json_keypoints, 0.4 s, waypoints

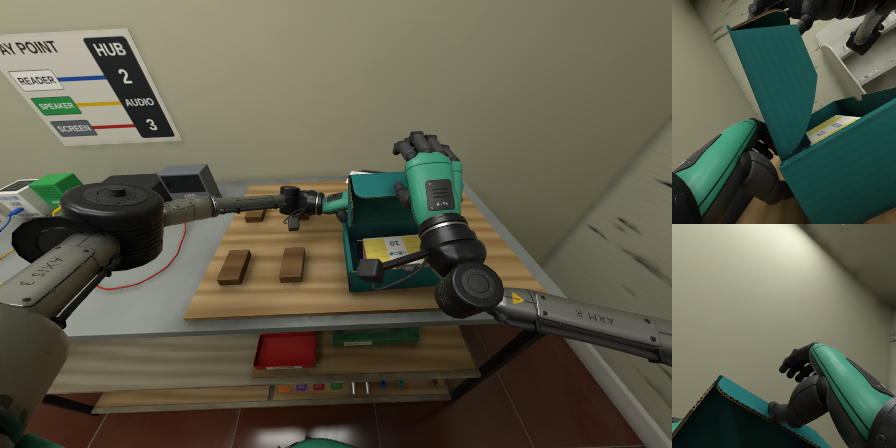R 526 1 1080, 90 29 -32, 30 9 95, 45, tips 16 18 125, 21 78 126, 4 78 125, -13 79 122, -27 80 109. L 602 45 882, 5 -72 -70, -19 68 -71, 44, tips 15 -17 125, 21 -76 125, 4 -76 126, -13 -76 122, -28 -79 109. Base. Head 13 32. Camera 157 21 1270, 73 20 -66, 23 -97 -4
{"right": {"points": [418.0, -33.6, 1118.6, 516.5, -2.4, 1049.5, 536.4, 3.6, 1111.4], "thumb": [15.6, 17.9, 124.6], "index": [21.1, 78.2, 125.7], "middle": [4.1, 78.3, 125.2], "ring": [-12.5, 78.6, 121.7], "little": [-26.9, 80.4, 109.0]}, "left": {"points": [596.2, 131.3, 965.2, 595.8, 67.1, 858.9, 608.1, 23.7, 904.4], "thumb": [15.1, -16.9, 124.6], "index": [20.8, -75.6, 124.8], "middle": [3.7, -76.2, 125.6], "ring": [-12.9, -76.3, 121.9], "little": [-27.8, -78.8, 109.4]}, "base": [0.0, 0.0, 0.000], "head": [0.235, 0.562]}

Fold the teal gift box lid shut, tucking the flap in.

{"right": {"points": [417.6, -33.9, 1120.6, 510.0, -4.7, 1040.8, 536.8, 3.6, 1108.8], "thumb": [13.6, 9.8, 124.6], "index": [21.1, 77.9, 125.9], "middle": [3.4, 78.0, 125.1], "ring": [-12.5, 78.7, 121.7]}, "left": {"points": [596.5, 131.3, 965.0, 596.0, 67.1, 858.6, 608.4, 23.6, 904.2], "thumb": [14.9, -16.6, 124.4], "index": [20.8, -75.5, 124.9], "ring": [-12.9, -76.5, 122.0], "little": [-27.8, -78.9, 109.4]}}
